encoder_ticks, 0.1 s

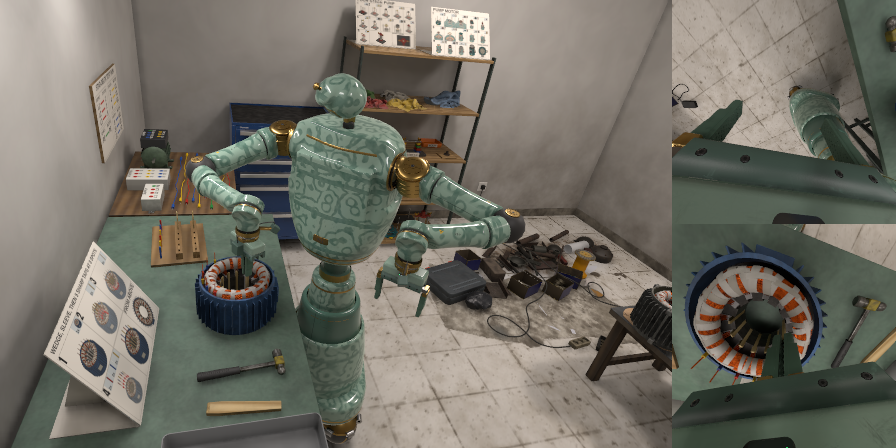R joints 79 28 -86 105 111 -111 -52, 423 -91 989, 0 -1 -100, 28 96 -1, 3. L joints 64 81 -64 128 119 -109 81, 338 358 1040, -1 -1 -100, 0 -100 1, 110. Torso joints 400. Base. Camera 1245 585 1772, -78 -38 -49, -49 86 11
2943,2366,1070,3239,3316,790,1459,3,2774,2972,1321,3505,3405,810,2969,110,400,0,0,2048

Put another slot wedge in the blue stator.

2938,2365,1070,3237,3309,793,1457,0,2774,2972,1321,3505,3405,810,2969,110,400,0,0,2048
